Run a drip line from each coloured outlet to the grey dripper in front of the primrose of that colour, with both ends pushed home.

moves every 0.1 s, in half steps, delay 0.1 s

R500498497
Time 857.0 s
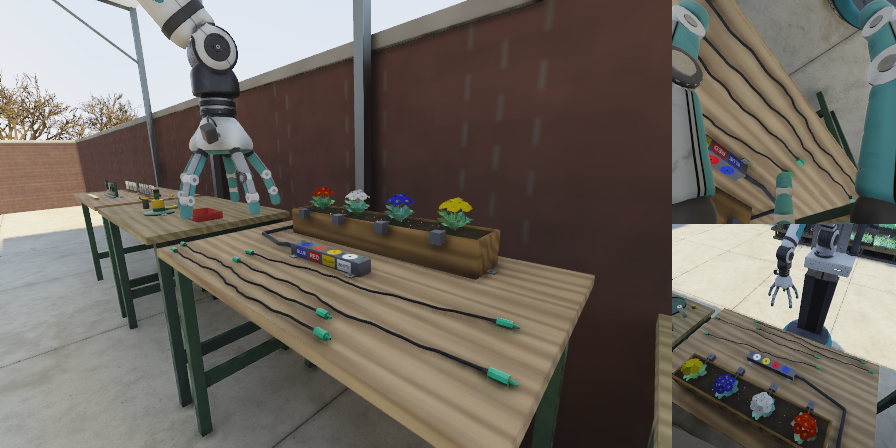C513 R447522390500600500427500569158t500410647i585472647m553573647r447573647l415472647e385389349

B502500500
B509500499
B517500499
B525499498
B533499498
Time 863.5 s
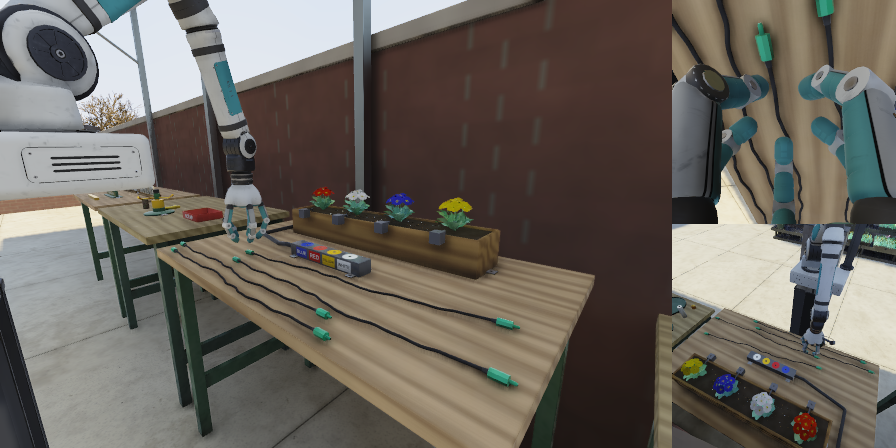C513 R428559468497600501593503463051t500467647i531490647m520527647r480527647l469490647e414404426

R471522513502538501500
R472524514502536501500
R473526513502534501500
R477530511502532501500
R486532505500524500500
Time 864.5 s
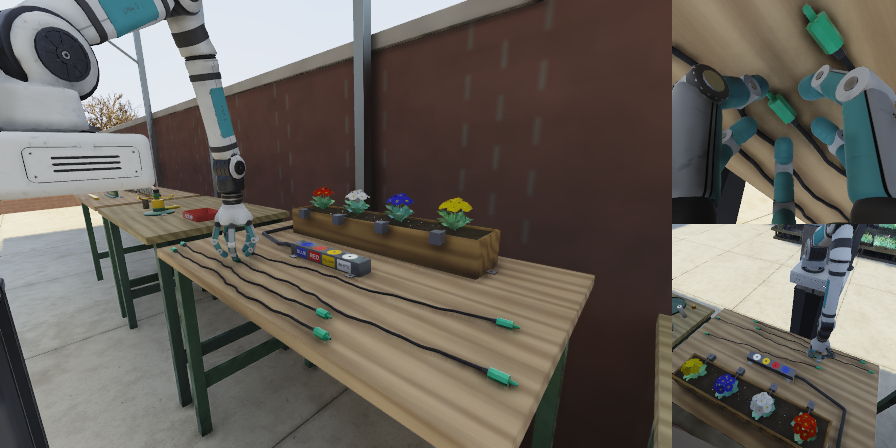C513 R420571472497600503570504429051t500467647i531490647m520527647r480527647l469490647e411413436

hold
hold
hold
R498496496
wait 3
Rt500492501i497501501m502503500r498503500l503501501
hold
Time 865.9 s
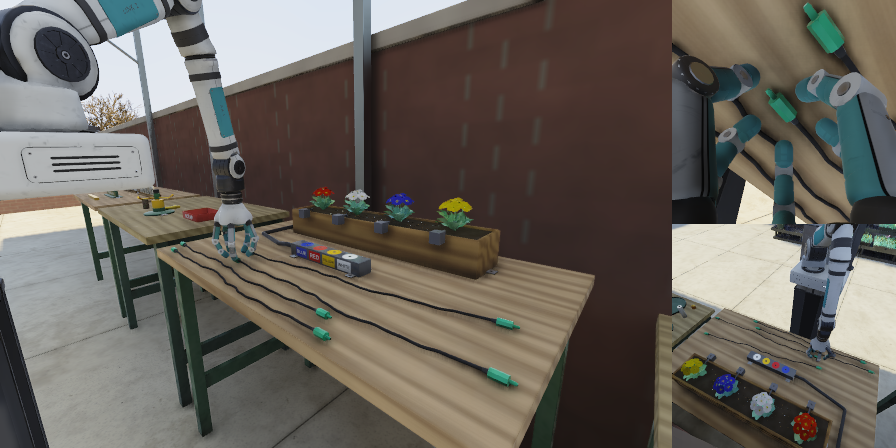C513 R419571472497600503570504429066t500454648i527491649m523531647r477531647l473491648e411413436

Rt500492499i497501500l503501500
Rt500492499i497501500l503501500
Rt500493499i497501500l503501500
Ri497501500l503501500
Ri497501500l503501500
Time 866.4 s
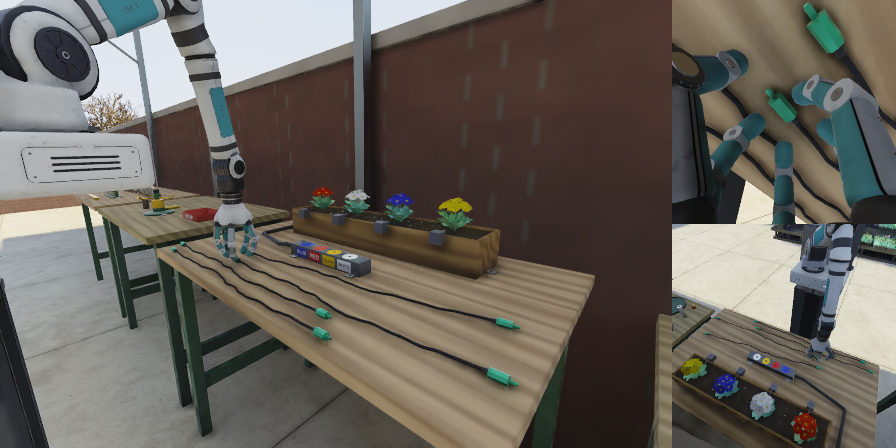C513 R419571472497600503570504429074t500442647i523492649m523531647r477531647l477492649e411413436

R501500496i497501500l503501500
R504512491i497501500l503501500
R506524485500498500500i497501500l503501500
R507520488i497501500l503501500
R504512491i497501500l503501500
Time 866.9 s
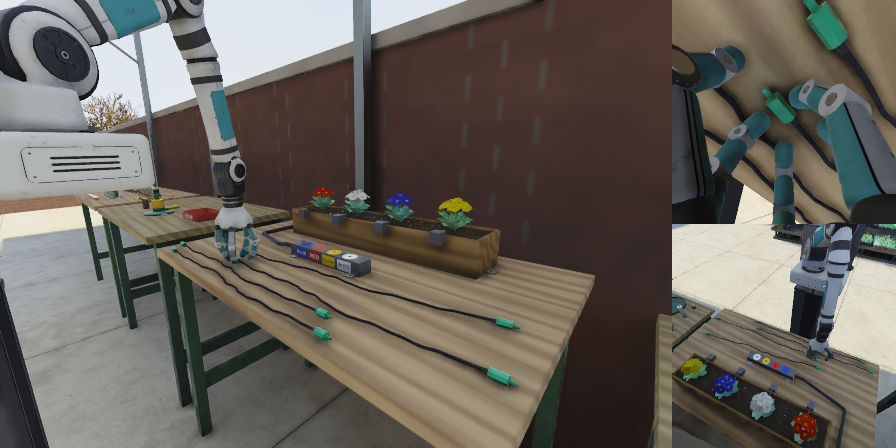C513 R420575470497600503571504430075t500441647i519494649m523531647r477531647l481494649e413416437

R502506494i497501500l503501500
R502504494i497501500l503501500
Ri498501500l502501500
Ri500501500l500501500
Ri501501501l499501501
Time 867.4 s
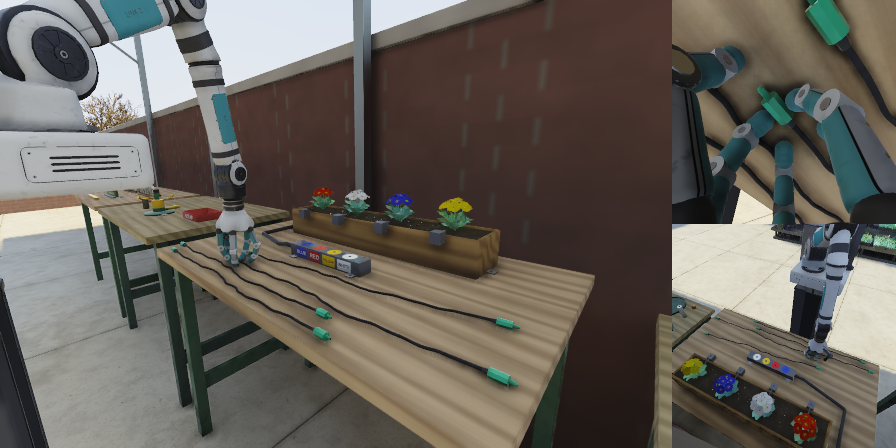C513 R421576470497600503571504430075t500441647i516494649m523531647r477531647l484494649e413416437

Rl498501501
Ri502501502
hold
R501504496502500501500t500502500i493503497m499499500r501498500l507503497
R499504494504500505500t500505500i490504499m497496500r503496500l511504498
R500504493507500510500i489504500r503496500l507502498
R502502491509500512500t500505500i495501497m497496500r503496500l505501497
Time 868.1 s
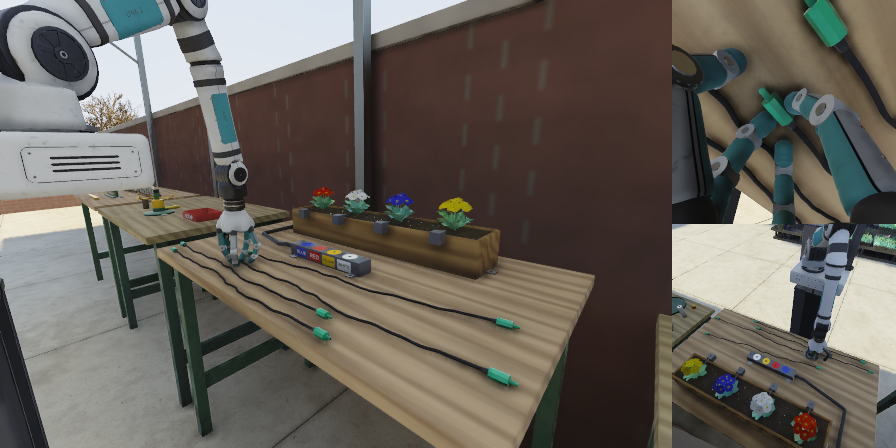C513 R421575470493600507571510430068t500445647i512497651m521529647r479528647l485496651e415416436

R502502491509500512500t500505500m497496500r503496500
R500502493511500513500t500505500m497496500r503496500
R499498494512500514500t500505500m497496500r503496500
R501496496517500517500t500505500m497497500r503496500
R502496497523500522500t500505500m497497500r503496500l505500498
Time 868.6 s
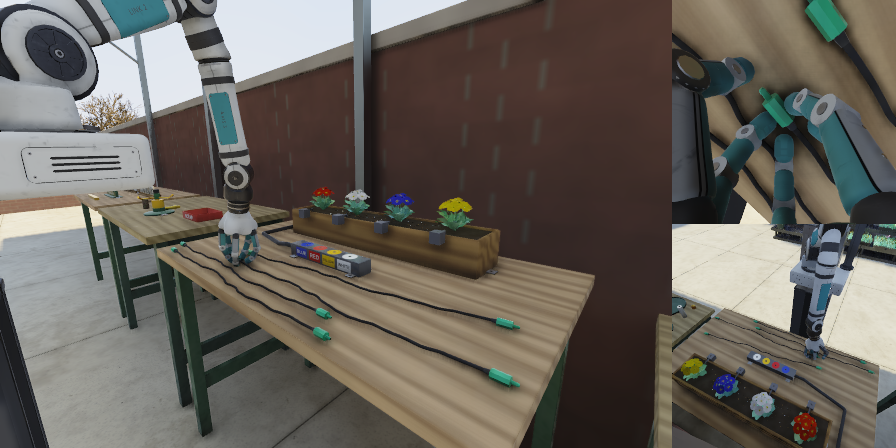C513 R421575469481597518569526432054t500452647i513496649m517523646r484523646l485497649e422416434

R504496495527500525500t500505500i495501498m497497500r503496500
R504498495525500526500t500505500m498497500r503496500
R505498496527500527500t500505500m498497500r503496500
R504500495527500527500t500505500m498497501r503496500
R502500497527500527500t500505500m498497501r503496500
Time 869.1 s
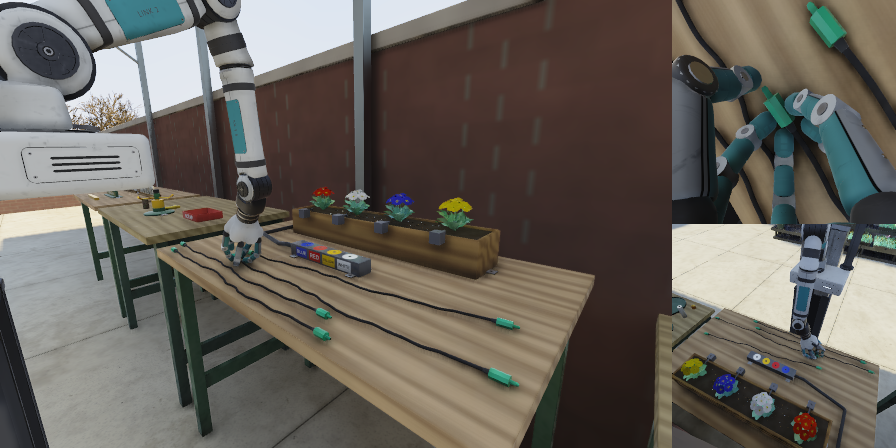C513 R421574469459582540558557442040t500460647i513497649m513518646r488517646l485497649e437423430

R501498496527500527500t500505500m498497501r503496500
R501498496525500526500t500505500m497497500r503496500
R501496496525500526500t500505500m497496500r503496500
R501494496523500522500t500505500m496496500r500500499
R502494494520500520500t500505500m497496500r500500499
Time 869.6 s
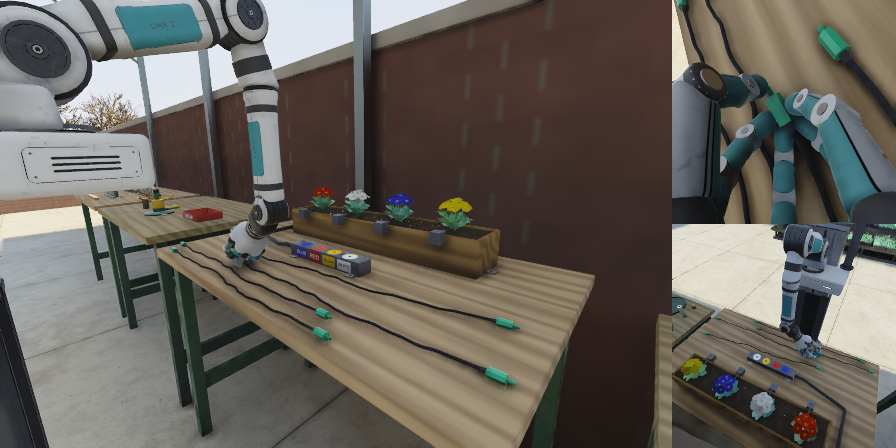C513 R421573469442558557542581459028t500467647i514496649m510513647r490513647l486496649e450435426

R502496497513500512500t500505500m499499500
Rt500505500m500500499
R498498499502500501500t500505500
Rt500505500
Rt500505500
